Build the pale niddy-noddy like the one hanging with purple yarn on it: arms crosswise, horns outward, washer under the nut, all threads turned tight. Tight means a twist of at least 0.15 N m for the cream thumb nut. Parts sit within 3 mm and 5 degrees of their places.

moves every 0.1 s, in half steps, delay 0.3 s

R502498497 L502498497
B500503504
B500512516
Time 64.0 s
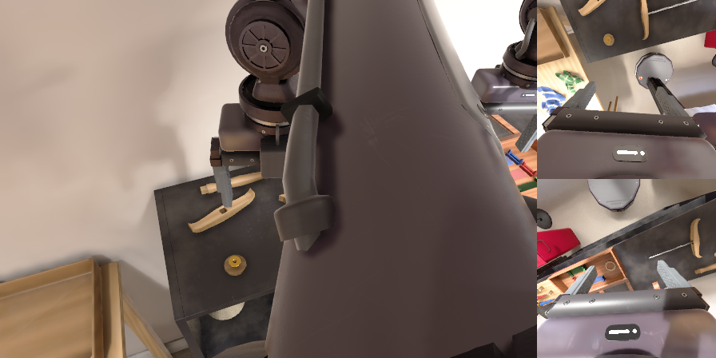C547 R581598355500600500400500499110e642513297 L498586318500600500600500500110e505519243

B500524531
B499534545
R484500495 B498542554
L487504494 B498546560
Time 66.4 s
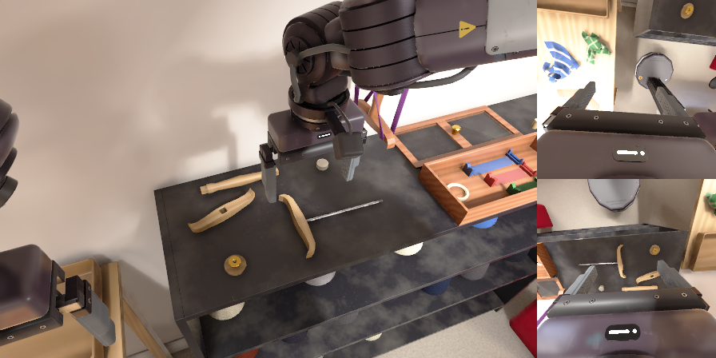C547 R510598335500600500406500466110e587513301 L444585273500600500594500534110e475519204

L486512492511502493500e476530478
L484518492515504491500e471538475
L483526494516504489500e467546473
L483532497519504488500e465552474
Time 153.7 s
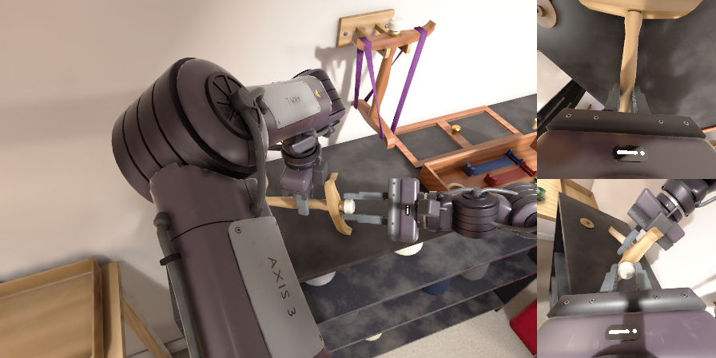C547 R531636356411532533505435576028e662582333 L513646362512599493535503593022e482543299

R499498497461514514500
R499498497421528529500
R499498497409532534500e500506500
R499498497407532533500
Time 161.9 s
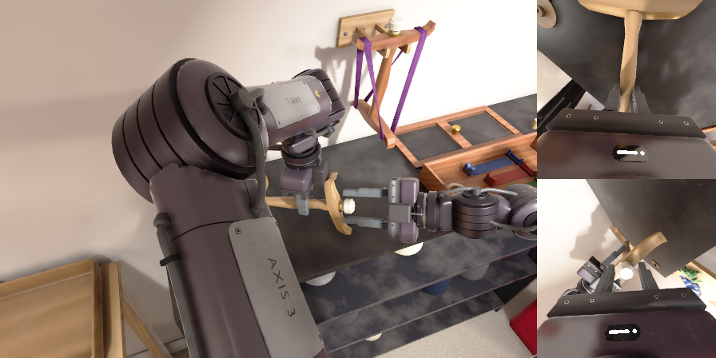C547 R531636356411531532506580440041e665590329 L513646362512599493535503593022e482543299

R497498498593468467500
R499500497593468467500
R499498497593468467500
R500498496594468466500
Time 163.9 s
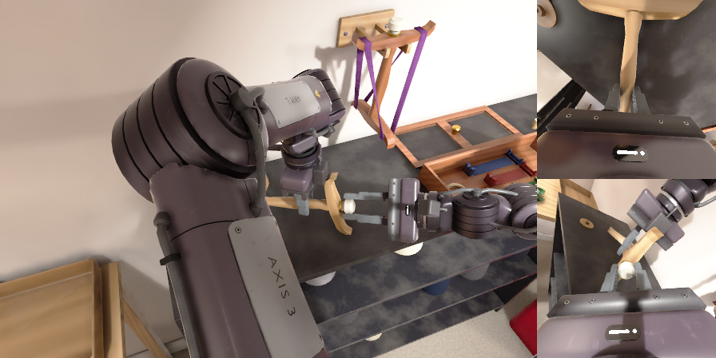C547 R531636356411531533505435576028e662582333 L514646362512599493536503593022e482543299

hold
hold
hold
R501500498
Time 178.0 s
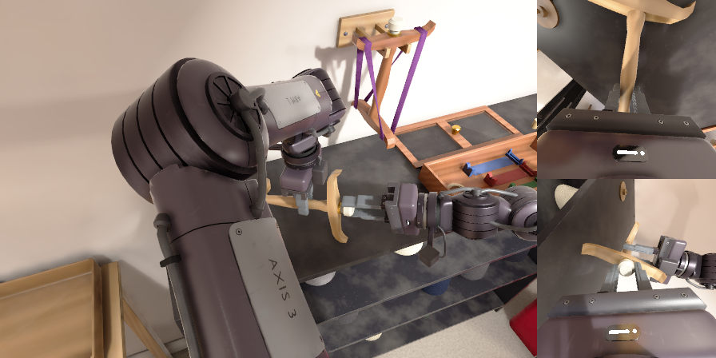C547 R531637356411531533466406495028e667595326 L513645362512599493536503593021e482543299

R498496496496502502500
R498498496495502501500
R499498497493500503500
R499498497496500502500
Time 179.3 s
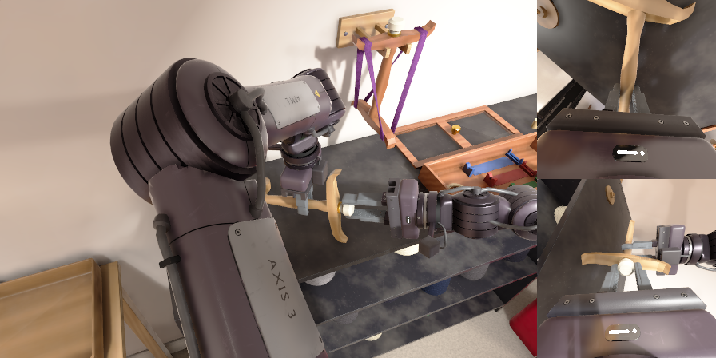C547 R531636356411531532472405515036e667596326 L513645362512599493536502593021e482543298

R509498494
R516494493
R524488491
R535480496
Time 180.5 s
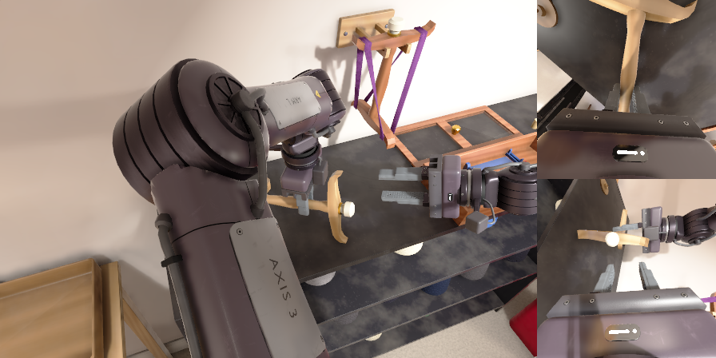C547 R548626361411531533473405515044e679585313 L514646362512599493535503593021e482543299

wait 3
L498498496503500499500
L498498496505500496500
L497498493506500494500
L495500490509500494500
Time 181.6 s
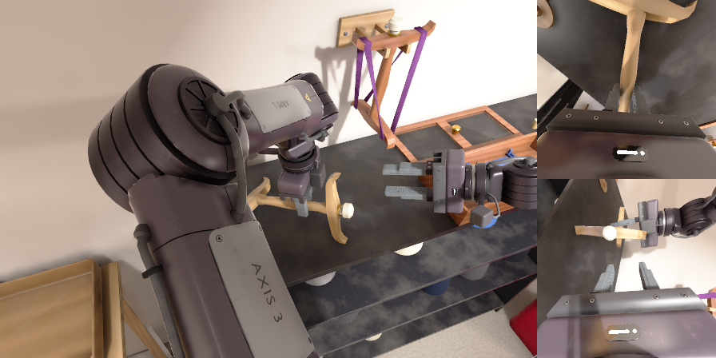C547 R549625362411531532472405515044e680584312 L513646362515599497535497593021e477543296

L497500493509500494500
L497502493510500492500
L497502493510500492500
L497500493509500494500
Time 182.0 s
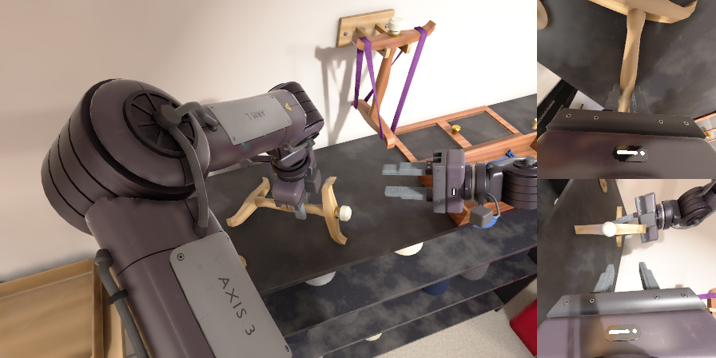C547 R549625362411531532472405515044e680584312 L512647361521598504535489593021e471544293

L495500492509500494500
L497502493509500494500
L496504495
L498504496502500497500
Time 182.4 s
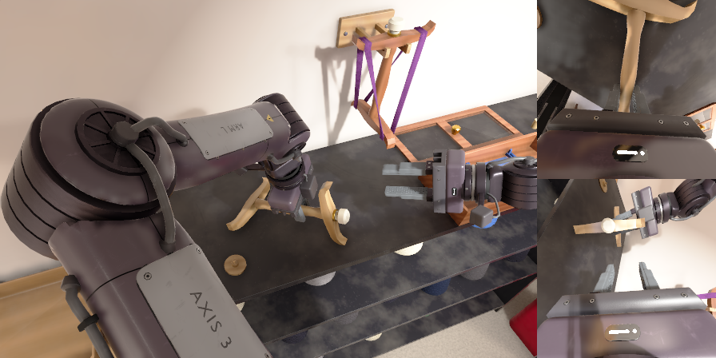C547 R549625362411531532472405515044e680584312 L512647360526596511534480592021e465545289

hold
L499500497
hold
hold
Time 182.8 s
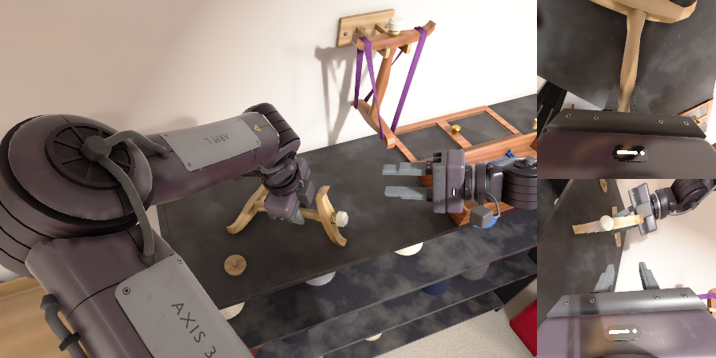C547 R549625362411531532472405515044e680584312 L511649360530594515533476591021e461547287

L498498496500500500517
hold
hold
hold
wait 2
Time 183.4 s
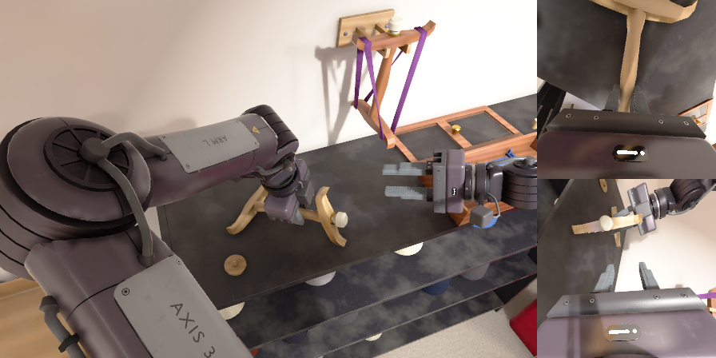C547 R549625362411531532472405515044e680584312 L511649360530594515533475591021e461547287

L499498497
R499498497 L498494496
L496488495
L493478493
L491468492
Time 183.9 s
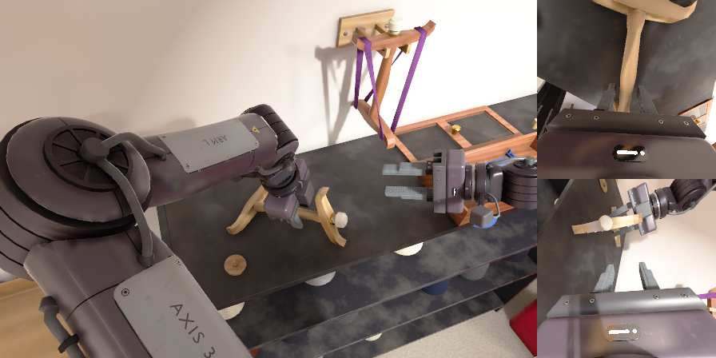C547 R549625362411531532472405515044e680584312 L511649360530594515533475591038e461547287

L489458491
L488450488500500500512
L489438491
L493430493
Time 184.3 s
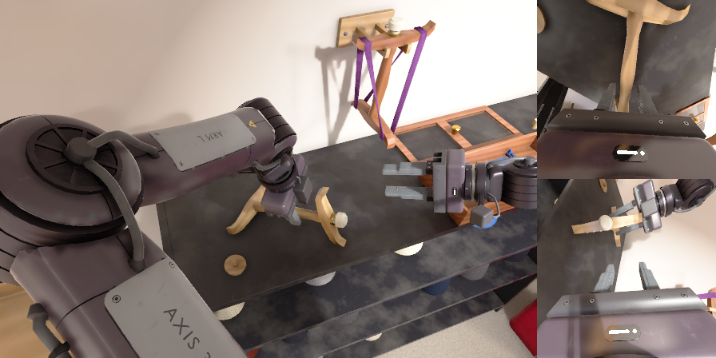C547 R549625362411531532472405515044e680584312 L510645359530594515533475591038e460545285

L496432495
L498438496
L499454497
L499472497
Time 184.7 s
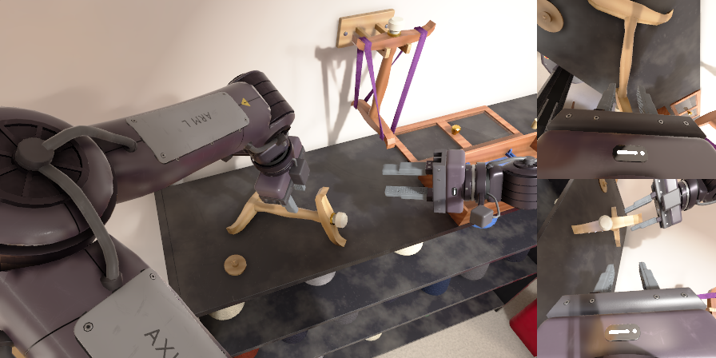C547 R549625362411531532472405515044e680584312 L508631358530594515533475591038e459539279

L498486499
hold
hold
L499500495
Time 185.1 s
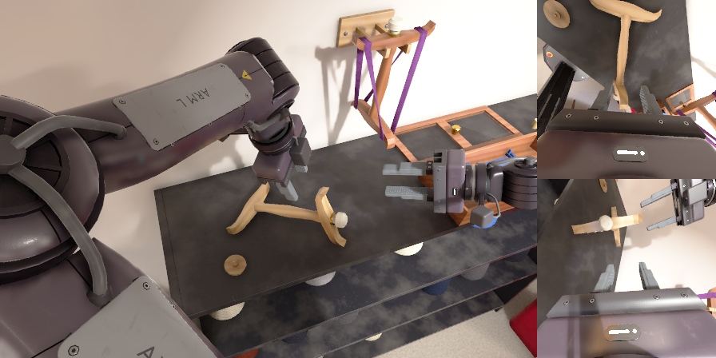C547 R549625362411531532472405515044e680584312 L508621357530594515533475591050e460535276

hold
hold
hold
hold
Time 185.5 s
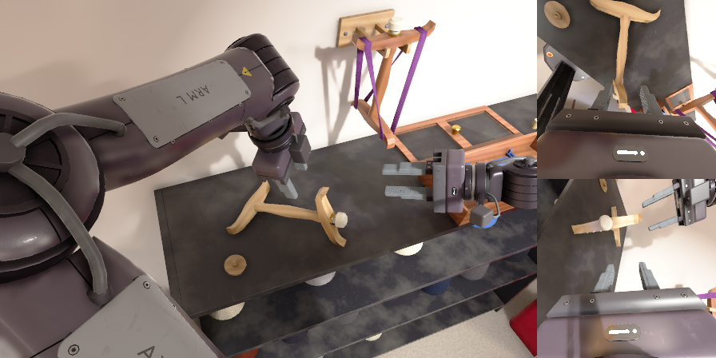C547 R549625362411531532472405515044e680584312 L508621358530594515533475591050e460535276

hold
hold
hold
hold
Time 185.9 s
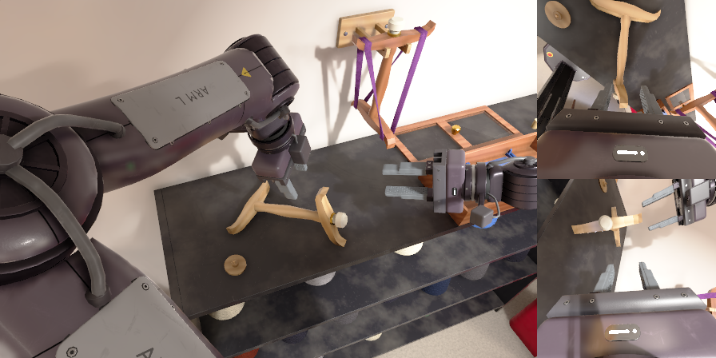C547 R549625362411531532472405515044e680584312 L508621358530594515533475591050e460535276

hold
hold
hold
hold
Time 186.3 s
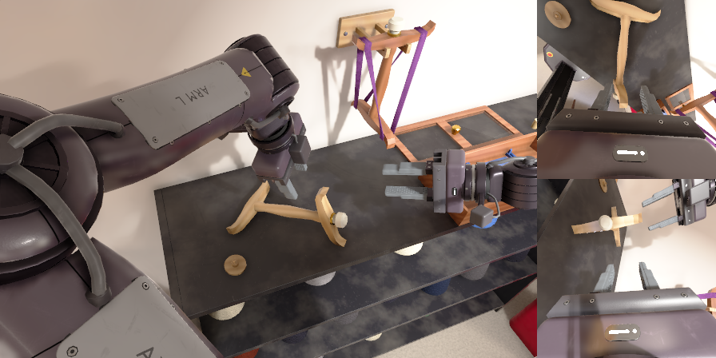C547 R549625362411531532472405515044e680584312 L508621358530594515533475591050e460535276

done
